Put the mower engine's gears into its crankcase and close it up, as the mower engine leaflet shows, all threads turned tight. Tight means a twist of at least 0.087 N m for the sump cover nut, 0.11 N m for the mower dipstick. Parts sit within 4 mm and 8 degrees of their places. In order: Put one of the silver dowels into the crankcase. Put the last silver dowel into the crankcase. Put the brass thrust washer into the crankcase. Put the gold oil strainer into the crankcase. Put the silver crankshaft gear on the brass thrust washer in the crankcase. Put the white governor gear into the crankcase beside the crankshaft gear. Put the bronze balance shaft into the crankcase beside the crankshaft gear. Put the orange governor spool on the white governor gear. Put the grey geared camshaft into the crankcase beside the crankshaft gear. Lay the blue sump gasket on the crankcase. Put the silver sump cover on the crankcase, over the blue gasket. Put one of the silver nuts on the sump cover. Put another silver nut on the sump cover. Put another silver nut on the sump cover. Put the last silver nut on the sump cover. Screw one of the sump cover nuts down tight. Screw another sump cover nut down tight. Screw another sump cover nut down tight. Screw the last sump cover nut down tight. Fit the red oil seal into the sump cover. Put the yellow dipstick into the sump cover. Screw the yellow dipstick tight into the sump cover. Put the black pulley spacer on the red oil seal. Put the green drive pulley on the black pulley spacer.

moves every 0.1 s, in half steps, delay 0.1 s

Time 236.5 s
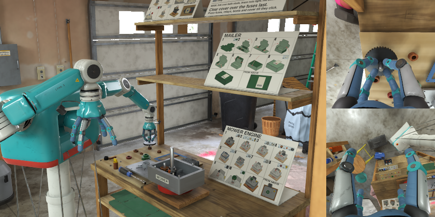C512 R445574494500600500532500595126t500427623i572500623m500572623r428500623e389550460 L475665785499600501600501493018t500515623i517500623m500484623r484500623e436568741

Lt500495500i496500500m500505500r505500500
Lt500495500i496500500m500505500r505500500
Lt500500499i496500501m500505500r501500500
Lt500500499i495500500m500500499
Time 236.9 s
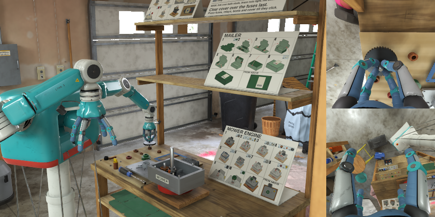C512 R445574494500600500532500595126t500427623i572500623m500572623r428500623e389550460 L475665785499600501600501493009t500511624i513500623m500488624r488500624e436568741

Li495500500m500500499
Lt500498499i498500499m500503499r503500499
Lt500490495i488500493m500515493r515500492
Lt500483490i478500484m500526484r526500483
L500494498t500481487i474500480m500528479r529500479
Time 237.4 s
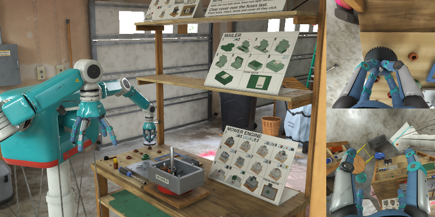C512 R445574494500600500532500595126t500427623i572500623m500572623r428500623e389550460 L475665785499600501600501493007t500510623i509500623m500490623r489500623e436568741

L499466496t500481488m500528480
L502436487t500480487i473500479m500529478r529500478
L512426451t500479486i472500478m500530477r530500477
L522436408
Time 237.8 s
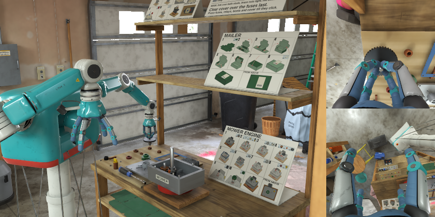C512 R445574495500600499532500595126t500427623i572500623m500572623r428500623e389550460 L475657782499600501600501493005t500509623i508500622m500491623r490500623e435561741

L528446388
L527452384
L527456382
L527456382
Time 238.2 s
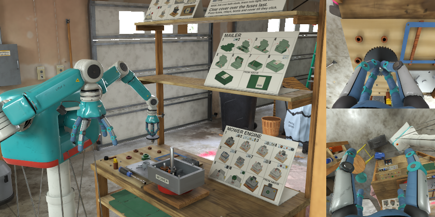C512 R446574494500600499532500595126t500427623i572500623m500572623r428500623e389550460 L482647758499600501600501493005t500509622i508500622m500491623r490500623e434544739

L527456382
L527456384500500500500
L527456382
L527456382
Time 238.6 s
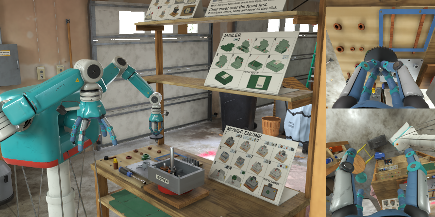C512 R445574494500600499532500595126t500427623i572500623m500572623r428500623e389550460 L489638732499600501600501492005t500509622i508500622m500491623r490500623e434538737

L525456383
L521456383
L519456382
L514456381e542552495
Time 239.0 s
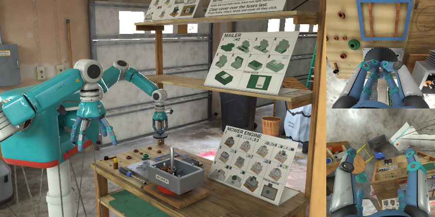C512 R445574494500600500532500595126t500427623i572500623m500572623r428500623e389550460 L495630706499600501600501493005t500509622i508500622m500491623r490500623e437542737

L510456381e554554485
L506456380
L498456382
L492456381500500498500
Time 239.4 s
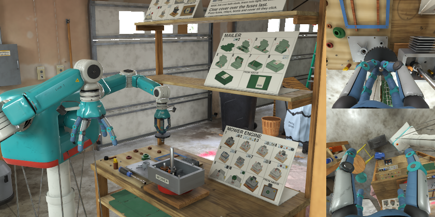C512 R445574494500600500532500595126t500427623i572500623m500572623r428500623e389550460 L498621680499600500600501493005t500509622i508500622m500491623r490500623e449555734

L482456381
L470458384
L458460386
L453460389
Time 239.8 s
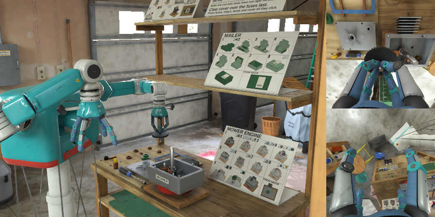C512 R446574494500600499532500595126t500427623i572500623m500572623r428500623e389550460 L494613654500600501600500493005t500509622i508500622m500491623r490500623e465565722

L457460388e566496405
L475460389e561476398
L521464404e547462411
L569474427e532470428
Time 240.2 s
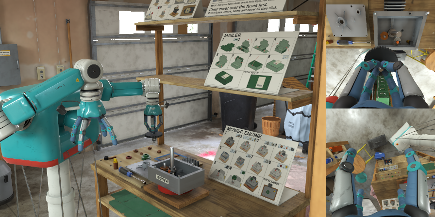C512 R445574494500600500532500595126t500427623i572500623m500572623r428500623e389550460 L488605629499600501600501492005t500509622i508500622m500491623r490500623e480565702

L604486458
L617502484
L610536498
L589568498
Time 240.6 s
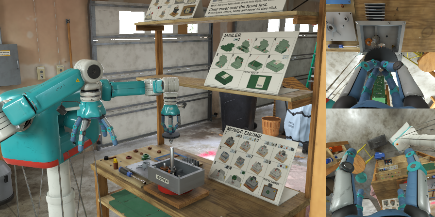C512 R446574494500600500532500595126t500427623i572500623m500572623r428500623e389550460 L511605621499600501600501493005t500509622i508500622m500491623r490500623e486561689

L553598501
L523614503
L505616505m499530477r530500476
L496606503m499530477
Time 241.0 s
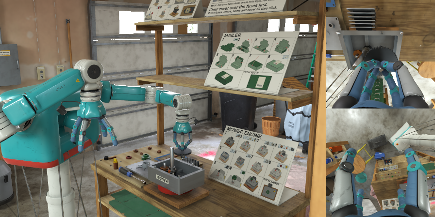C512 R446574494500600500532500595126t500427623i572500623m500572623r428500623e389550460 L521628621499600501600501493005t500509622i508500622m500491623r490500623e486571684

L496582503m499530477
L498554502m499530476
L498526502m499530476
Lm499530476
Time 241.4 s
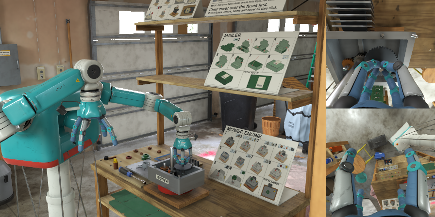C512 R446574494500600500532500595126t500427623i572500623m500572623r428500623e389550460 L521645622499600501600501493005t500509622i508500622m500491623r490500623e485580683

Lm499530477
Lm499530477
Lm499530477
Lm499530476
